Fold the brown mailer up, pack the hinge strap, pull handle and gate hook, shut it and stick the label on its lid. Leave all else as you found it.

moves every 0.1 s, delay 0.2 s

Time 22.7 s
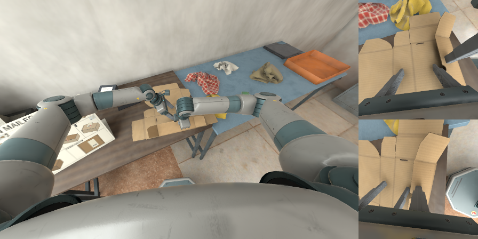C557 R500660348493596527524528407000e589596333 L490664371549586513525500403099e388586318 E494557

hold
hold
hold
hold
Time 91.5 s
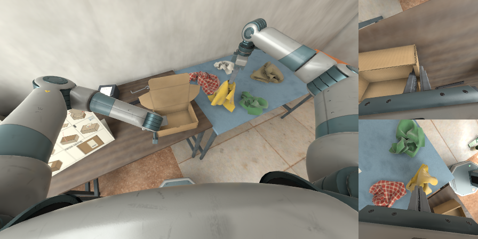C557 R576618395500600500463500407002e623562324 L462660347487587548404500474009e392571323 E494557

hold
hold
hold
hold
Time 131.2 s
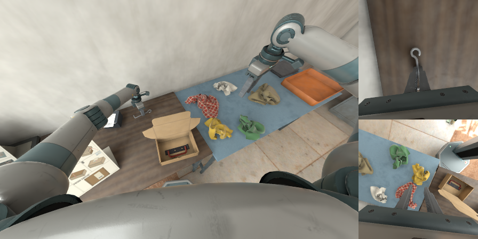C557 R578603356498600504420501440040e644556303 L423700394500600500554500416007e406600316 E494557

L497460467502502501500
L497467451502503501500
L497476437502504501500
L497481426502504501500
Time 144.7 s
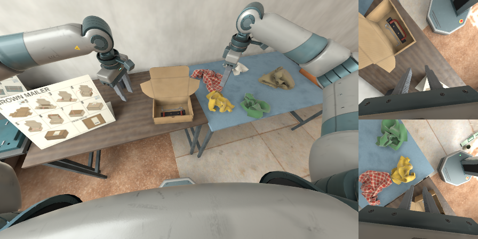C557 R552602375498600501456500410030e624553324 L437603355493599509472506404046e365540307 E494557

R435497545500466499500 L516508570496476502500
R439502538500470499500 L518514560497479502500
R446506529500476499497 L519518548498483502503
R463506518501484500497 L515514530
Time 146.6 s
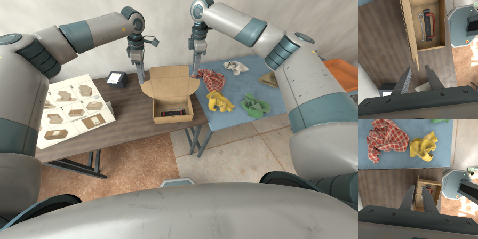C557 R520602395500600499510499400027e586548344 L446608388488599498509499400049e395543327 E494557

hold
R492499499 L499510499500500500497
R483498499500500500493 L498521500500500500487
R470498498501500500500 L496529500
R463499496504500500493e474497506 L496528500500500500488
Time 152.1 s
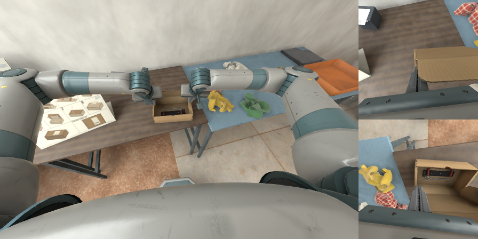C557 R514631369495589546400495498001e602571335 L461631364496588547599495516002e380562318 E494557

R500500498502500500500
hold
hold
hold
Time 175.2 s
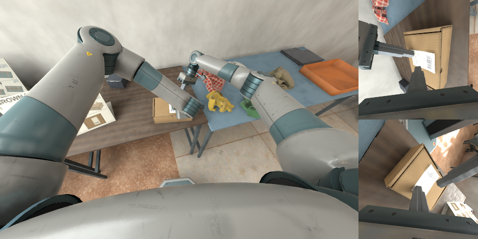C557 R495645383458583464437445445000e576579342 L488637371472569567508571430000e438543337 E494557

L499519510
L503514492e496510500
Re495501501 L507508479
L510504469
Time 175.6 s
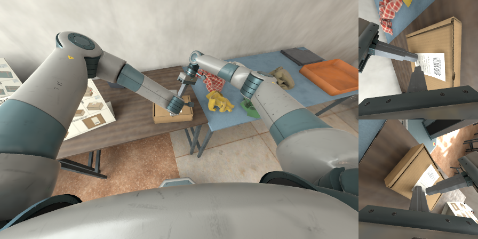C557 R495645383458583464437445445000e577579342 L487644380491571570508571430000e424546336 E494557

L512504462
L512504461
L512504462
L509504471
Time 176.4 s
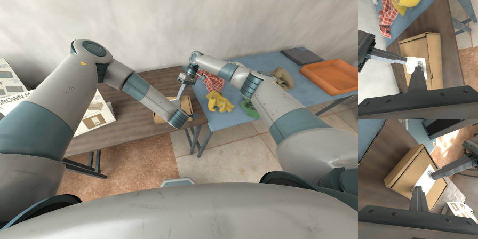C557 R495645383458583464437445445000e576579342 L491645365492569572508572431000e430551337 E494557

hold
R499495500 L501493496
R500484499501500499510 L498482495498500500510
R508467498503500497509 L487463494494500499507
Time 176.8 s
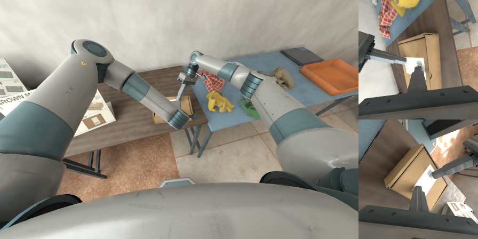C557 R495645383459583464437445445000e576578342 L492645364492570571508572431000e430551337 E494557

R518452495506500494535 L472449490490500499540e457447493
R528448493508500493500 L456446485487500498500e438440486
R534453491508500492540 L444453481485500498540e426444478
R539461492507500492533 L435462479484500498539e419452470
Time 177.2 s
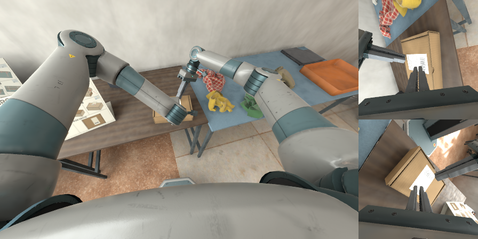C557 R497638382461585466435448444016e580574341 L489637362493573567508568427006e425542335 E494557

R541467493506500492540 L432469481484500498540e416459463
R541471493505500493526 L436475482486500499525e425466462
R538475493505500493500 L446479484488500499500e438474464
R527482495 L464486488e460484475
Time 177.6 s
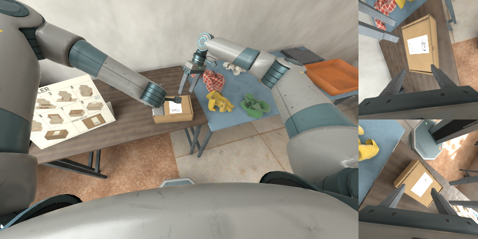C557 R509624381469591474431459440096e593565341 L470623357495584555509555417086e401525328 E494557

R516490496
L493497497498499500500
hold
hold
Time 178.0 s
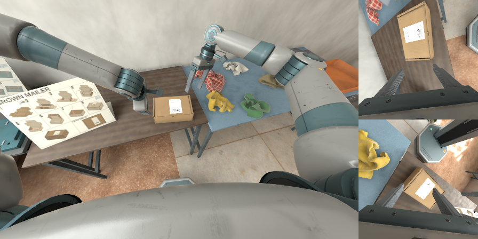C557 R518618379474594478429466438100e601560339 L457618353496589546509546412100e385518319 E494557

hold
hold
hold
L501500498
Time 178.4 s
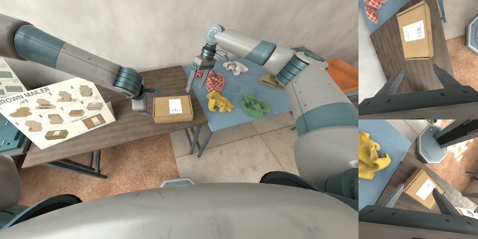C557 R519618379474594478429466439100e601559338 L456618353495589545510545411100e384518318 E494557

L501500498
hold
hold
hold
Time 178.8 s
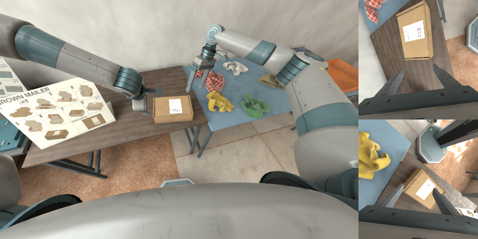C557 R519618379474594478429466438100e601559338 L456618353495589545510545411100e385518318 E494557

hold
hold
hold
hold
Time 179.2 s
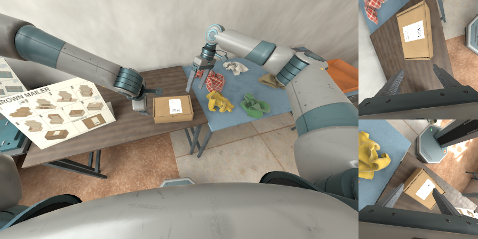C557 R519618379474594478429466438100e601559338 L456618353495589545510545411100e385518318 E494557

hold
hold
hold
hold
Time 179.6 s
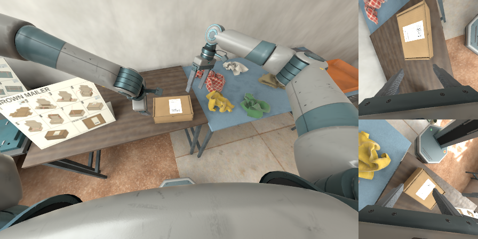C557 R519618379474594478429466438100e601560338 L456618353495589545510545411100e385518318 E494557

done
